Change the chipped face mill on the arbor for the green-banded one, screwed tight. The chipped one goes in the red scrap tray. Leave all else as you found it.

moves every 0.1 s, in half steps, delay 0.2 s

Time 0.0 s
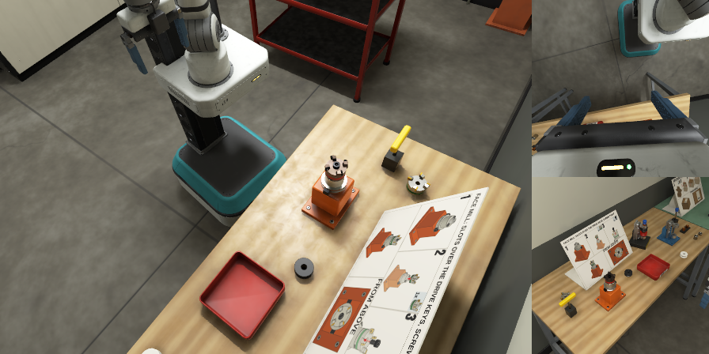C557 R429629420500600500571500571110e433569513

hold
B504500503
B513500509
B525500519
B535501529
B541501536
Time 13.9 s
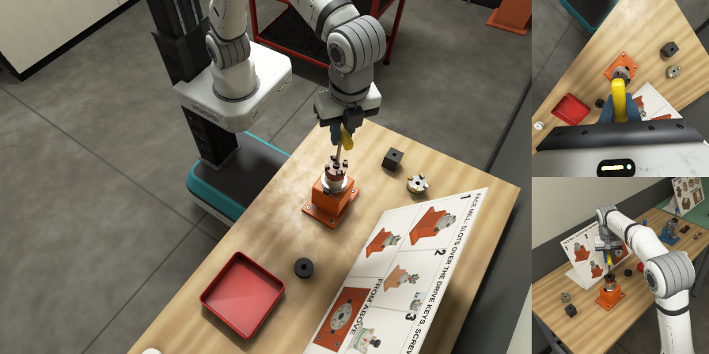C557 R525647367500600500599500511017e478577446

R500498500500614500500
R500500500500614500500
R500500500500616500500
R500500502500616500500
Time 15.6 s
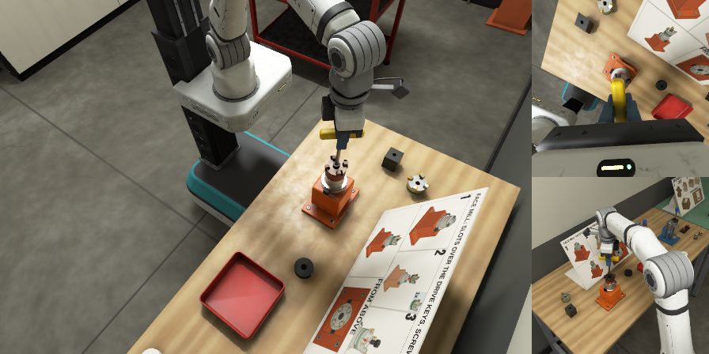C557 R525649367500600500510500400017e478577446

R500498500500384500500
R500498500500384500500
R500498498500384500500
R500498498500384500500
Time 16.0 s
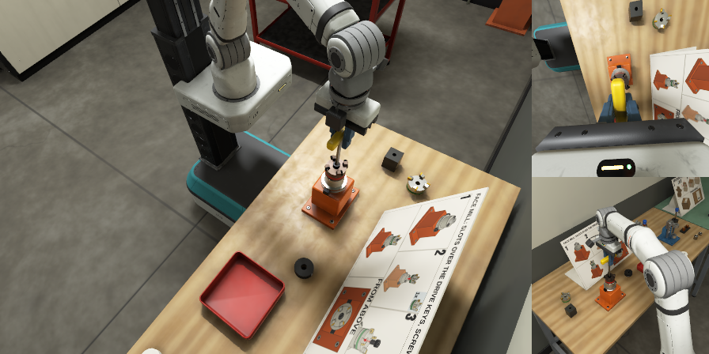C557 R525649367500600500583500444017e478577446

R500498498498382498500
R500498500498382498500
R500498498498384498500
R502498498498384500500
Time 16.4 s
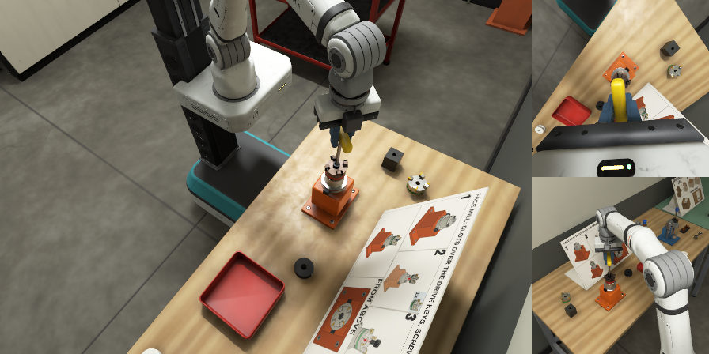C557 R525649367500600501596500529017e478577446

R502498498498384500500
R502498500498384498500
R500498500500384498500
R502498500500382498500
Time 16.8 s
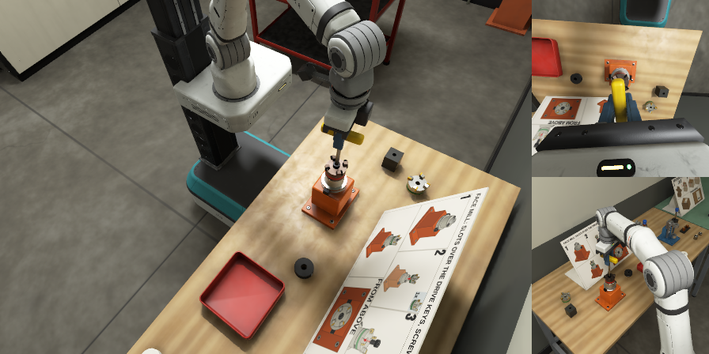C557 R525649367500600501538500592017e478577446

R502498500500382498500
R500498500500384498500
R500498500500384498500
R500498500500384498500
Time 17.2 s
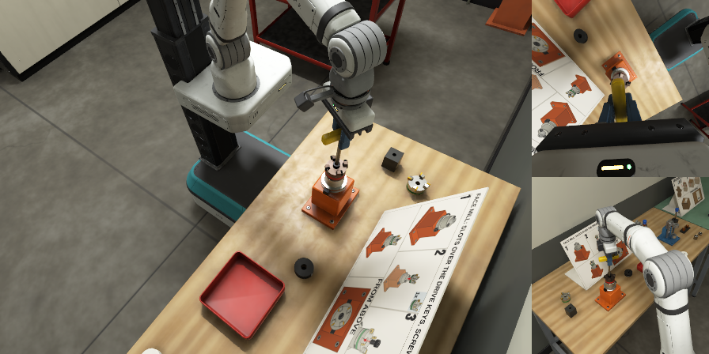C557 R525649367500600501452499588017e478577446

R500498500500384498500
R500498502500384498500
R500496502498392498500
R500490500500440498500
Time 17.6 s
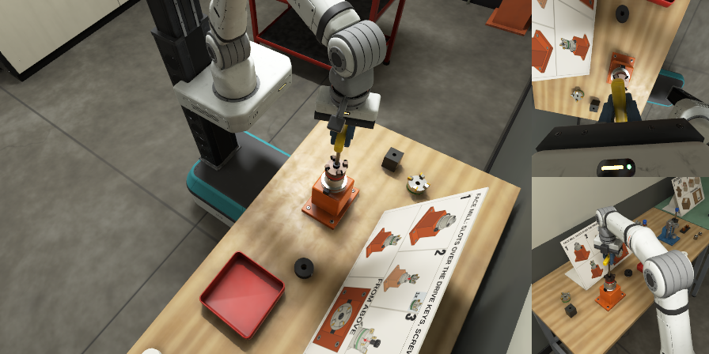C557 R525649367500600501402500519017e478577446

R500484500500498500500
R500488500500556500500
R500496500500596500500
R500500500500612500500
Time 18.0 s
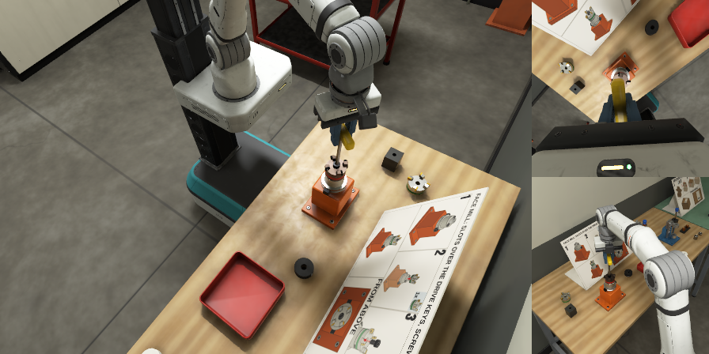C557 R525647367500600500403500475017e478577446

R500500500500614500500
R500498500500614500500
R500498500500614500500
R500500498500614502500
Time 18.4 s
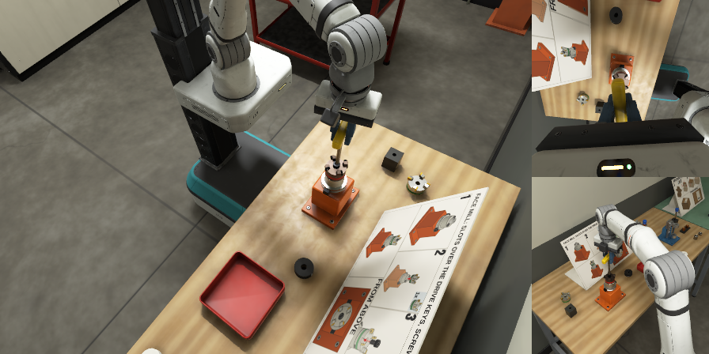C557 R525646367500600500414500551017e478577446

R500500500500614502500
R500500500500616500500
R498498500500616500500
R498498500500614500500
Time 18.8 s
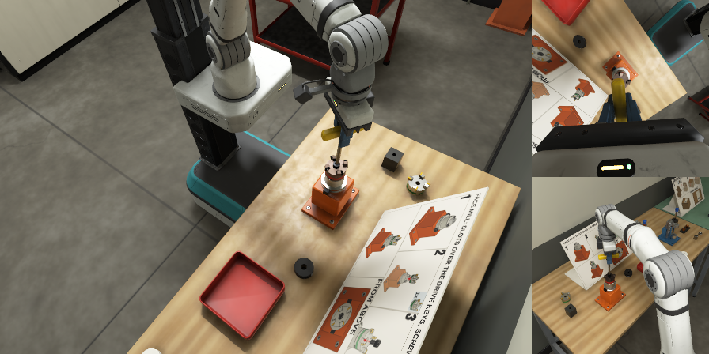C557 R525646367499600500483500599017e478577446

R500500500500614500500
R500500500500614500500
R500498500500614500500
R498498500500616500500
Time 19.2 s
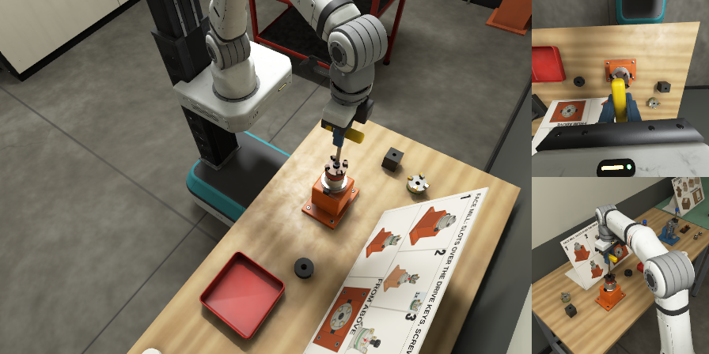C557 R525646367500600500565500576017e478577446

R498498500500616500500
R500500502500614500500
R500500502500614500500
R500498500500614500500
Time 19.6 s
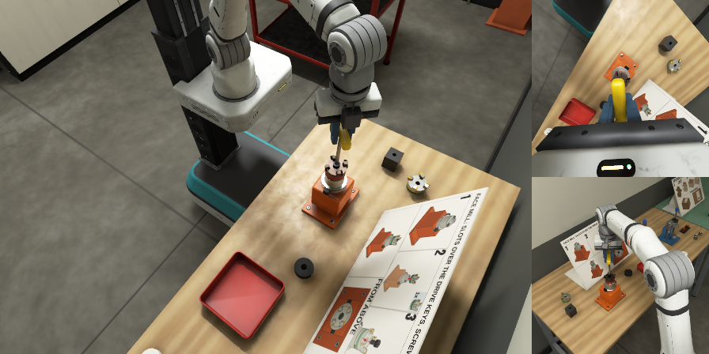C557 R524646367500600500600500499017e478577446

R500498500500616500500
R500500500500616500500
R500500502500614500500
R500498502498614500500
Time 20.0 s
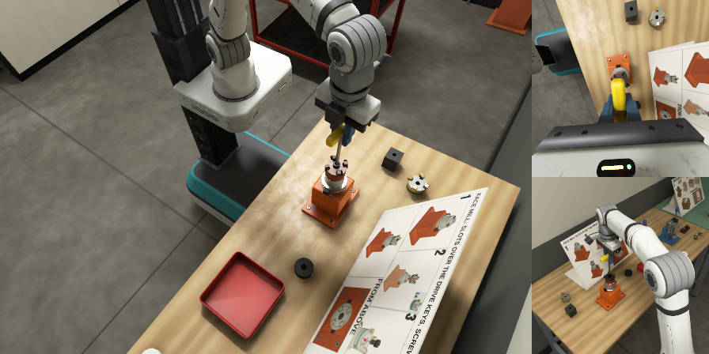C557 R525646367500600500572500431017e478577446

R500500500498606500500
R500508500500566500500
R498514500500524500500
R500510500
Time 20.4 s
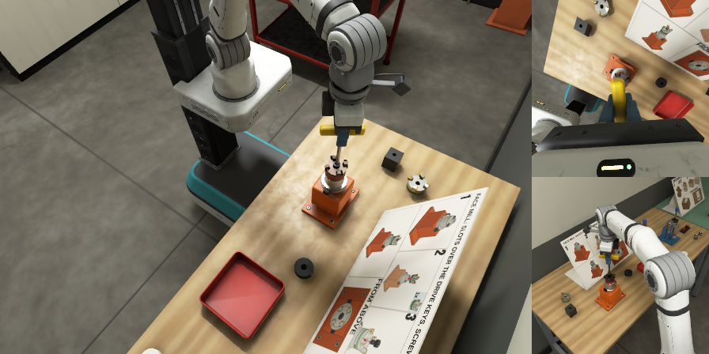C557 R525646367500600499485500401017e478577446

R500502500500500500500
hold
hold
R500498500500452500500
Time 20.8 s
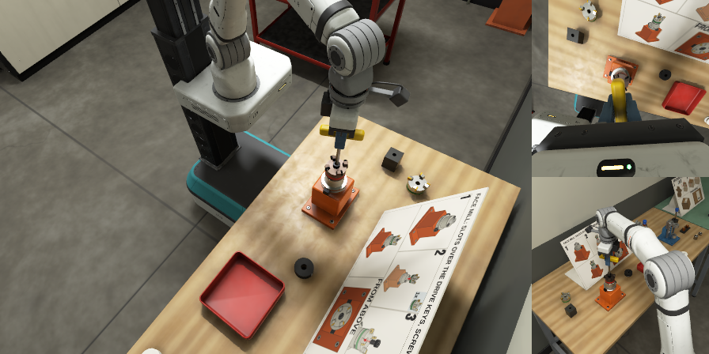C557 R525649367500600500474500403017e478577446

R500498500500402500500
R500498500500384500500
R500498500500384500500
R500498498500384500500
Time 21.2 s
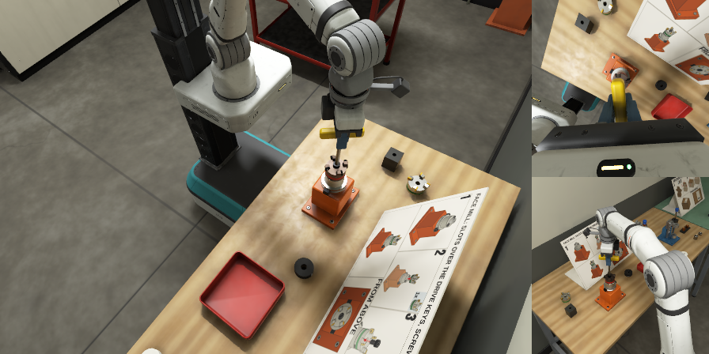C557 R525648367500600500499500400017e478577446

R500498498500384500500
R498498498500384498500
R500498498500384498500
R500498498498384500500
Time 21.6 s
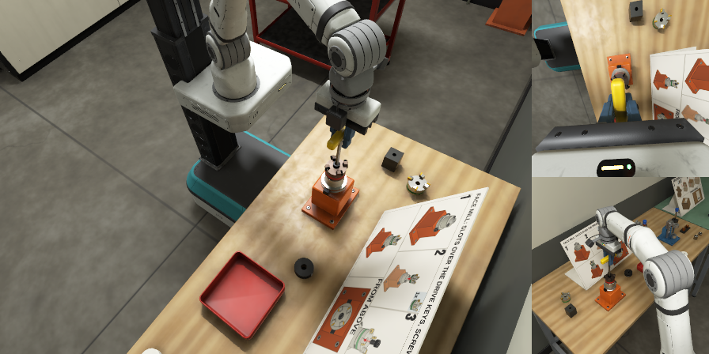C557 R525648367500600500583500445017e478577446

R500498500498384500500
R500498500498384498500
R500498498498382498500
R502498498498382500500
